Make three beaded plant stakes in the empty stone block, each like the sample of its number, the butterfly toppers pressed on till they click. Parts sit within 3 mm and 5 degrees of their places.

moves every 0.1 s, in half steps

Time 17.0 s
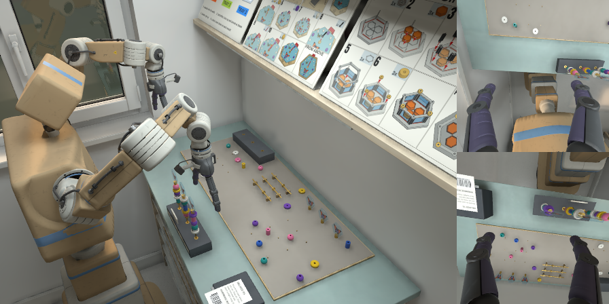C533 R474686474500600500449500586126t500426646i500574647e450608424 L430662562500600500551500414126t500575646i500426647e369599560

R496498501 L496498501
hold
R492500508503498503500
R485506519508496508500
R477512531513494514500
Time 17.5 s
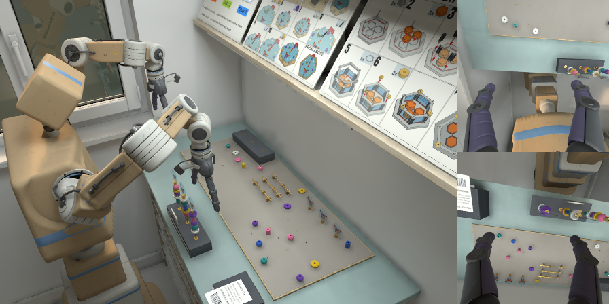C533 R472687476497600503448496585126t500426646i500574647e451609424 L430662562500600500551500414126t500575646i500426647e369599559

R470516542518492519500
R464516550523492523500e533544494
R456512557528490528500e538554489
R453508560533490532500e537560485
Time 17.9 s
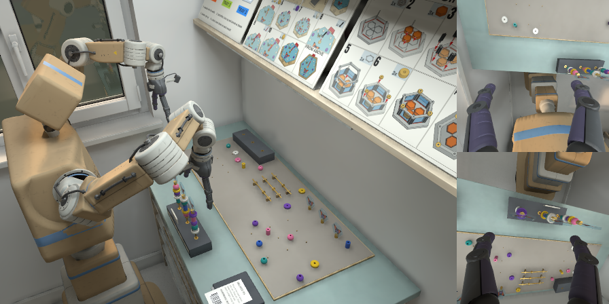C533 R465691487479596518445473579126t500426646i500574647e458618423 L430662562500600500551500414126t500575646i500426647e369599559

R452498562538492535500e537570479
R455486560543494539500e533576471
R463474554547498540500e528584466
R475462545550500538500e521586460
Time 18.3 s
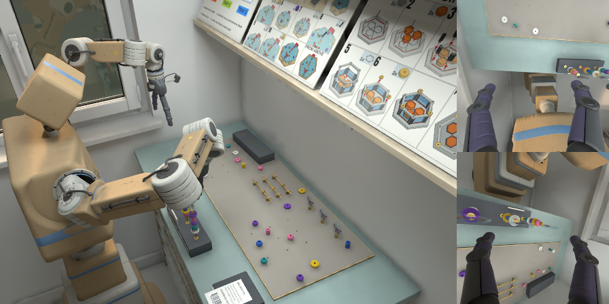C533 R456689499456581540452441565126t500426646i500574647e464634417 L430662562500600500551500414126t500575646i500426647e369599559

R494452531552504537500e512588454
R510444515555510535500e503592443
R530438496555516533500e488588437
R550438476553520527500e478576434
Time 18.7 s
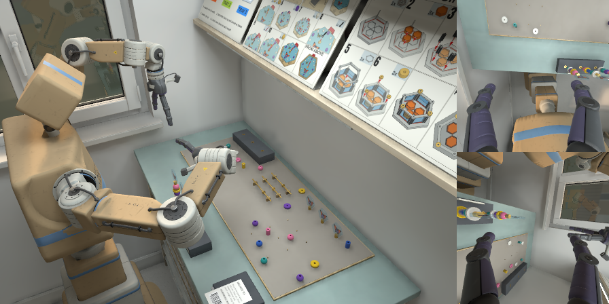C533 R458676505442541571477409534126t500426646i500574647e465652405 L430662562500600500551500414126t500575646i500426647e369599560

R561442456549522519500e470566436
R569446436546526512500e461556429
R572450418540528505500e453538429
R564454407534526497500e451520435
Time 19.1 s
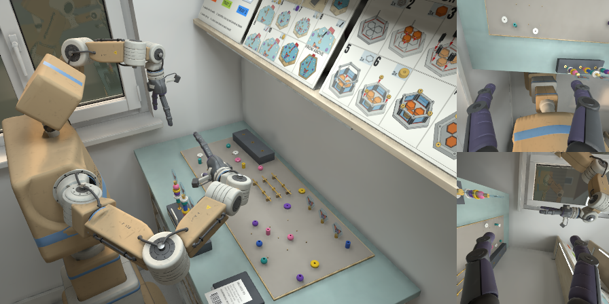C533 R473664492455509589489401505126t500426646i500574647e456663390 L430662562500600500551500414126t500575646i500426647e369599560

R556456401527526491500e448506438
R545456402521524485500e448492447
R533454409513520481500e456478455
R519454420508516477500e460468464
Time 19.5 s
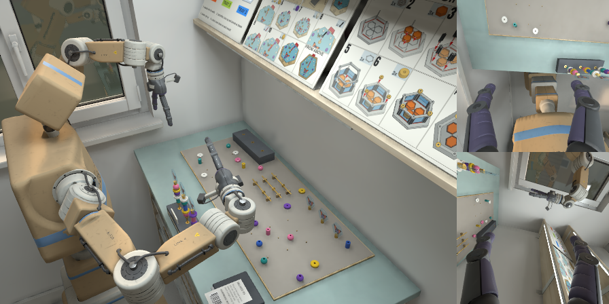C533 R484655471471499596478403493126t500426646i500574647e444661377 L430662562500600500551500414126t500575646i500426647e369599560

R507454434503512474500e464464472
R497456449499506473500e472458482 Le505504497
R489456464495502474500e480452490
R484458475493498473500e485450496
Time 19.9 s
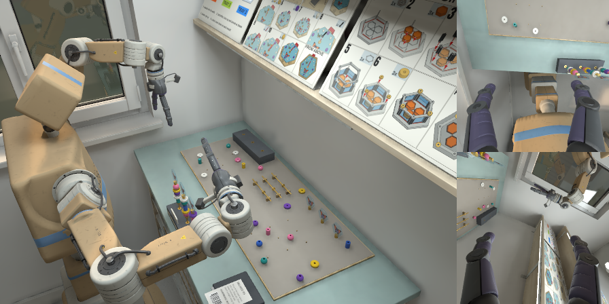C533 R485646459478505597459409495126t500426646i500574647e437651372 L430662562500600500551500414126t500575646i500426647e369599560

R479462486492494475500e493454502
R478470496491494479500e497458505
R479476503493492481500e500464508
R480480505494492484500
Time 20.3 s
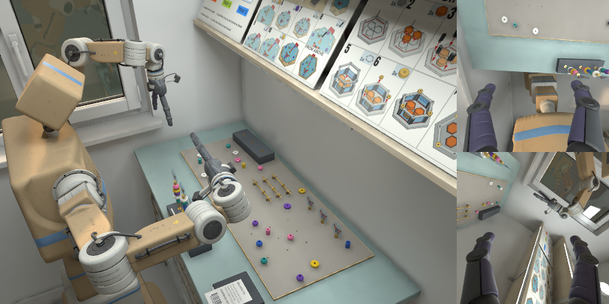C533 R482640458475515596445417499126t500426646i500574647e435641373 L430662562500600500551500414126t500575646i500426647e369599560

R484484506493494488500
R486486507494494490500
R488492505497496495500
R493496504
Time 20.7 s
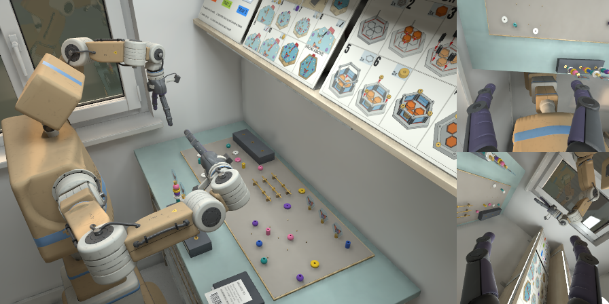C533 R480638459472521594439421499126t500426646i500574647e435637374 L430662562500600500551500414126t500575646i500426647e369599560

hold
hold
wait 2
R494496500
R490494499
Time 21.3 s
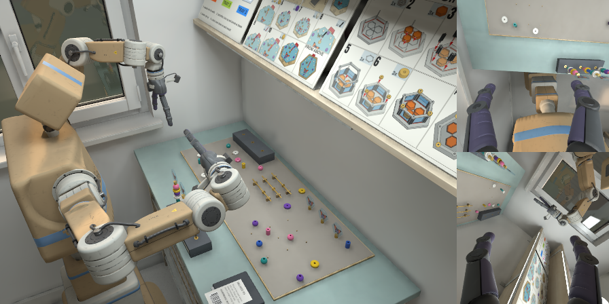C533 R479637459472521594439421499126t500426646i500574647e435637374 L430662562500600500551500414126t500575646i500426647e369599560

hold
hold
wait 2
R494496500501498498500
R491496502503496495500
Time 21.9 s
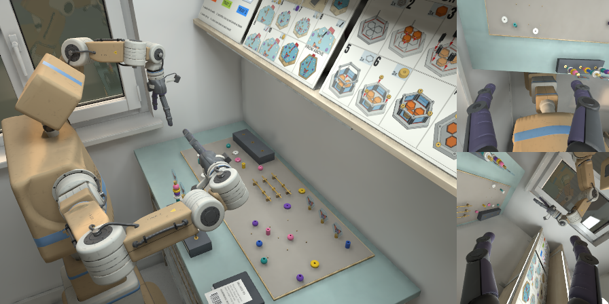C533 R479637459472521594439421499126t500426646i500574647e435637374 L430662562500600500551500414126t500575646i500426647e369599560

R489496503509494490500
R487494503514492485500
R483494502519490482500
R479492503525488478500
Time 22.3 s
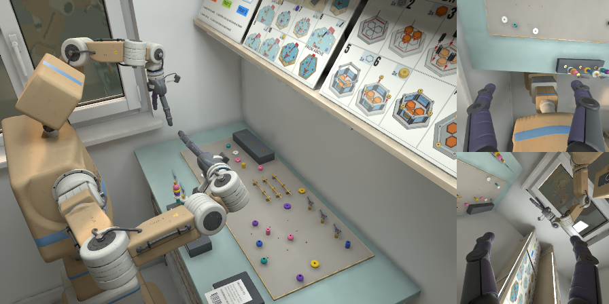C533 R477636460468514594431429487126t500426646i500574647e436641374 L430662562500600500551500414126t500575646i500426647e369599560

R475490502528486472500
R473488501536484466500
R468486502541484461500
R465486499546484459500
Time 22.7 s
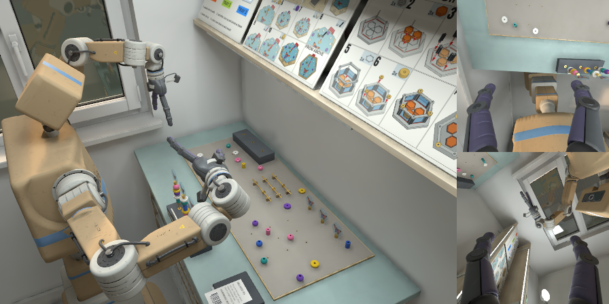C533 R472634460459499591419454464126t500426646i500574647e439650373 L430662562500600500551500414126t500575646i500426647e369599560

R460482495554484454500
R458482493563486451500
R455480492570490448500
R452478487577494446500
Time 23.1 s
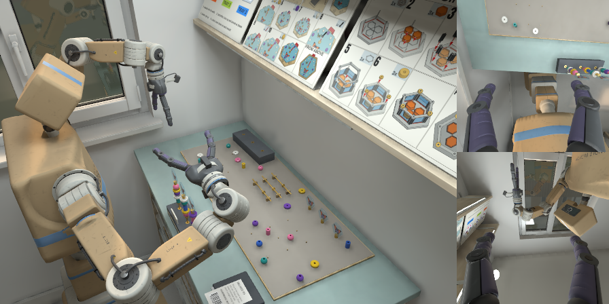C533 R465630459448480583415499447126t500426646i500574647e443666376 L430662562500600500551500414126t500575646i500426647e369599560

R451478483583498444500e520592541
R452480479589502445500e521594553
R451482474597506445500e520594563
R448484470607512448500e517590575
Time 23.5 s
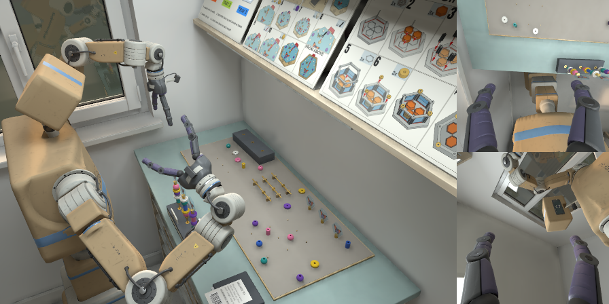C533 R453625453432455559432569475126t500426646i500574647e447685386 L430662562500600500551500414126t500575646i500426647e369599560

R449486466612516453500e515586585
R450492462619522459500e513580597
R452498456625526465500e508574608
R454504455631530475500e503566619
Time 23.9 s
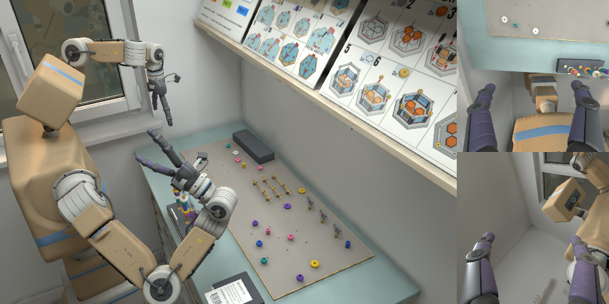C533 R443623443422442523461574555126t500426646i500574647e449702405 L430662562500600500551500414126t500575646i500426647e369599560

R454512455635532482500e499554628
R456520455641532492500e494544637
R460528456645532506500e486532645
R463534459647532517500e477518647
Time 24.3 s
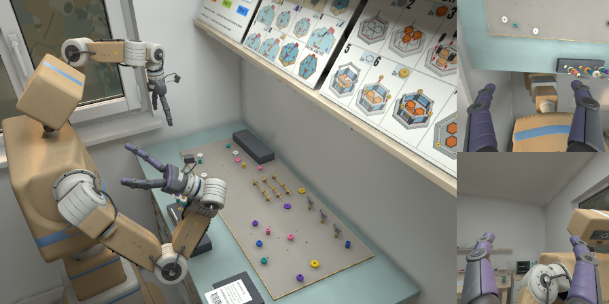C533 R434628432419445481486487598126t500426646i500574647e447712432 L430662562500600500551500414126t500575646i500426647e369599559

R467540462647530529500e468502649
R476544458648526542500e465484648
R498542437637524551500e475464632
R530534404602518546500e501450587
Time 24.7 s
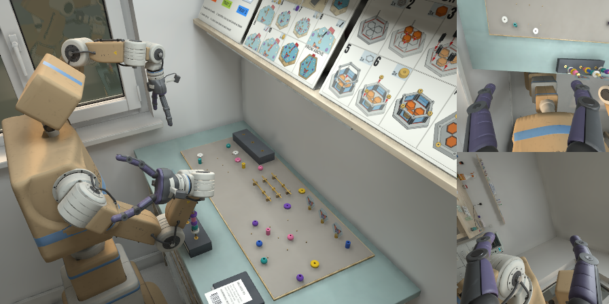C533 R430638421424463446521408533126t500426646i500574647e441710461 L430662562500600500551500414126t500575646i500426647e369599559

R551526379549508527500e530452529
R549528362516500509500
R538542351509496498500
R521562350511492490500
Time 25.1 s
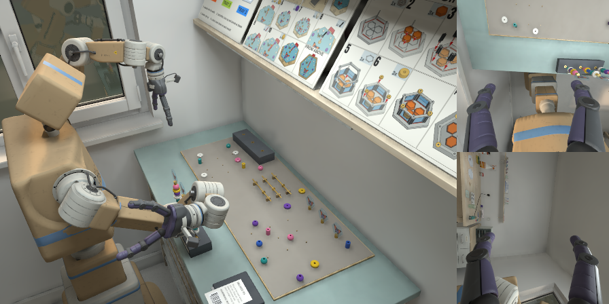C533 R440645396426467442534406509126t500426646i500574647e450701461 L430662562500600500551500414126t500575646i500426647e369599560

R506584355514490485500
R493606364520492480500e538466467
R483630379526494474500
R476648405534498466500
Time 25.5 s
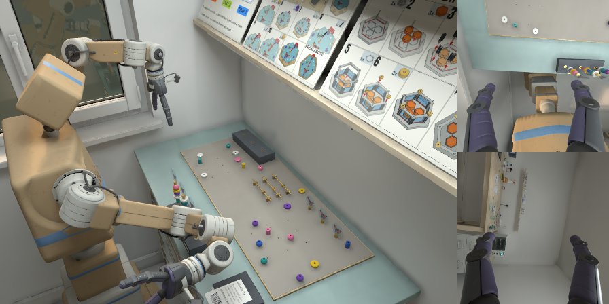C533 R440671362425487436521402496126t500426646i500574647e458694453 L430662562500600500551500414126t500575646i500426647e369599560

R478662436549502463500e538438475
R493646481567502468500e537414493
R510604523577496477500e536400505
R521552545574488487500e525398515
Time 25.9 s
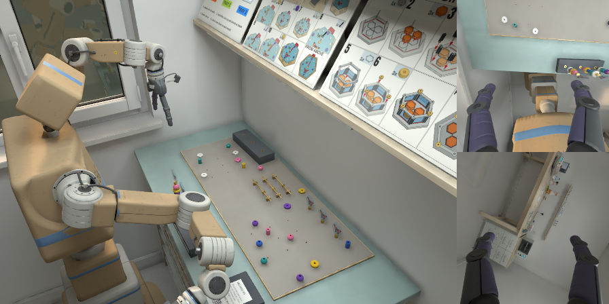C533 R439700356424525440502409459126t500426646i500574647e466678450 L430662562500600500551500414126t500575646i500426647e369599560

R526520550572482494500e517394515
R526500550567478497500e510396511
R524492548561474498500e501404511
R522490543554472498500e494412507
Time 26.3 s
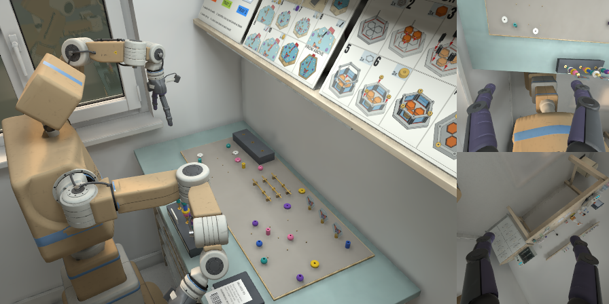C533 R445706367434557452508441420126t500426646i500574647e468657454 L430662562500600500551500414126t500575646i500426647e369599560

R520488543551472497500e491416504
R516486540547472496500e488424499
R513484535541474494500e486430496
R512484532536474495500e485438496
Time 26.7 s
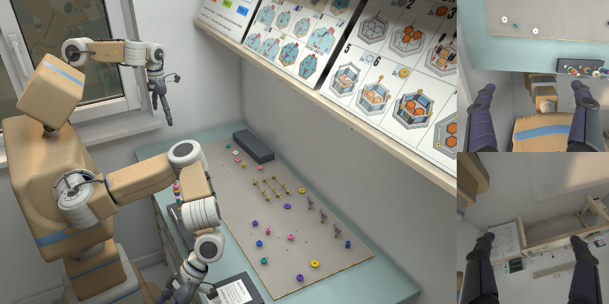C533 R451704377446577464528476407126t500426646i500574647e465640455 L430662562500600500551500414126t500575646i500426647e369599560

R511486530532476496500e485446496
R508488525526480495500e485454494
R507488520522482496500e487462494
R504488516518484496500e488470497
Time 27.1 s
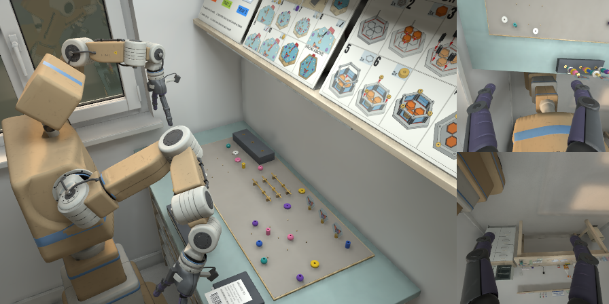C533 R454702383455585473543494410126t500426646i500574647e462630454 L430662562500600500551500414126t500575646i500426647e369599559

R503490513514486495500e488474497
R501492511509490496500
hold
R497496503502498499500
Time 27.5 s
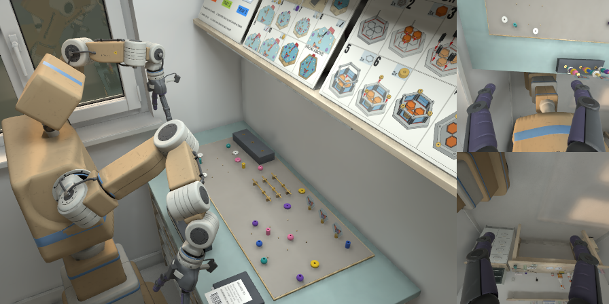C533 R455701385458588476550500413126t500426646i500574647e460626454 L430662562500600500551500414126t500575646i500426647e369599559

R498496501
hold
hold
hold
B499499504
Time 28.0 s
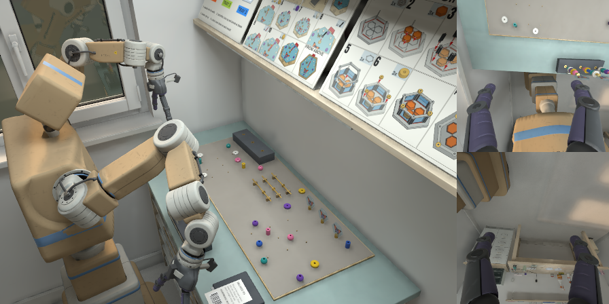C533 R455701386459588476550500414126t500426646i500574647e460626454 L430662562500600500551500414126t500575646i500426647e369599559

B495497512
B490494523
B486490533
B482487543
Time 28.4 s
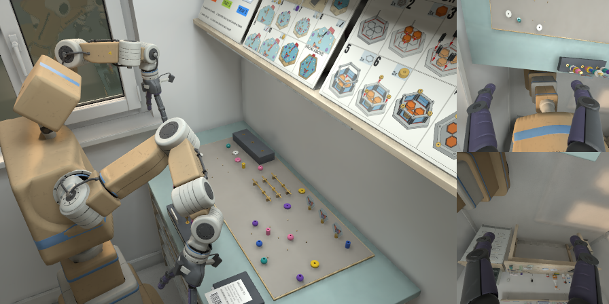C533 R460701388461588474556500417126t500426646i500574647e460626456 L423662563500600500556500417126t500575646i500426647e363599556

B479485553
B476483561
B473480568
B471478574
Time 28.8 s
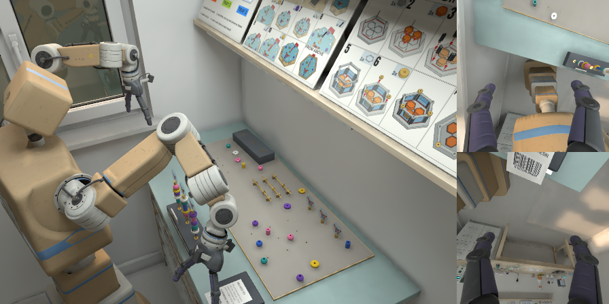C533 R472701396466588467570500428126t500426646i500574647e460626463 L405662562500600500570500429126t500575646i500426647e346599544

B469477577
B469477576
B469477578
B470477576
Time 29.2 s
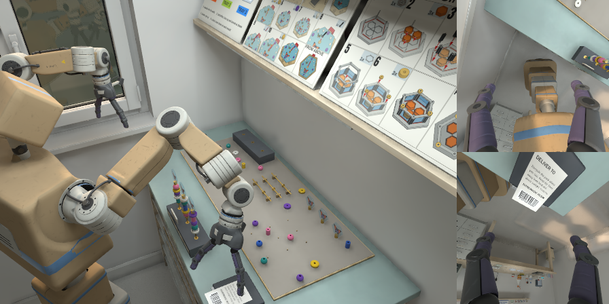C533 R485701409474588460584500446126t500426646i500574647e458626472 L381662555500600500585500447126t500575646i500426647e329599525

B470478575
B473480569
R496496498500500500500 B475481563
B477483557
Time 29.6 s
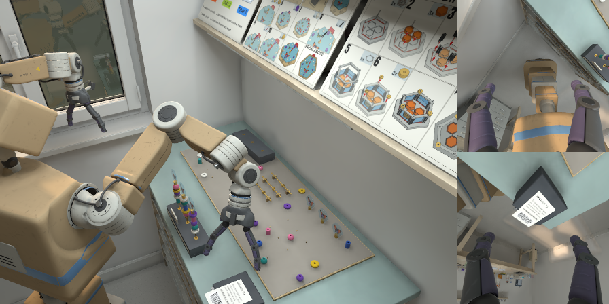C533 R494700425483588455594500466126t500426646i500574647e454626480 L362662544500600500594500466126t500575646i500426647e317599504

B480486548
B484489538
B489492528
B494495517
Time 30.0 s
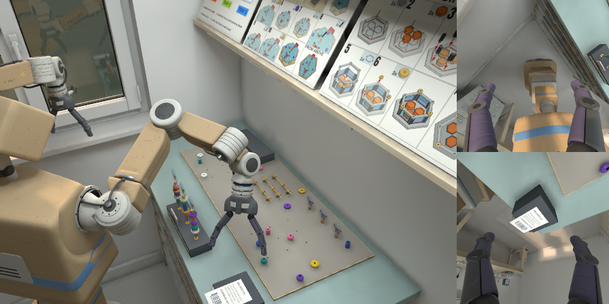C533 R497701434489588454597500477126t500426646i500574647e451626484 L352662536500600500598500478126t500575646i500426647e312599491

B498498508
B501498508
B504494518
B508490532
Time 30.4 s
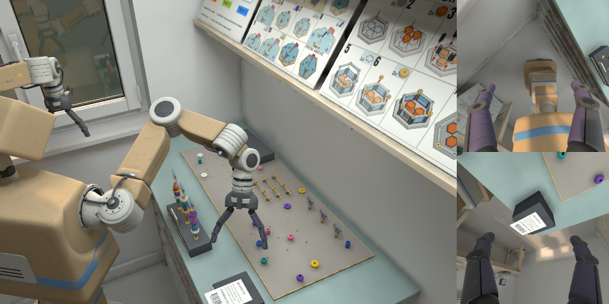C533 R498700437490588453598500480126t500426646i500574647e451626487 L350662536500600500598500481126t500575646i500426647e312599489

B511486544
B513483554
B514480563
B516479569
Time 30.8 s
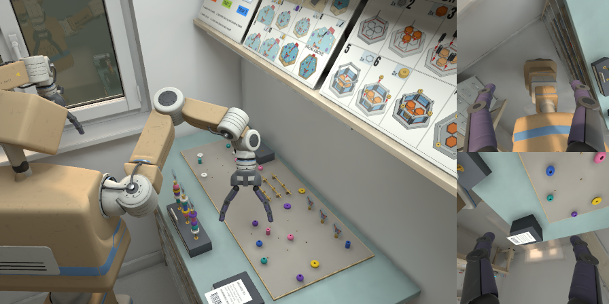C533 R504701466498588452600500497126t500426646i500574647e449626506 L342663538500600500600500497126t500575646i500426647e312599486

B518477575
B518477575
B518478573
B517478571
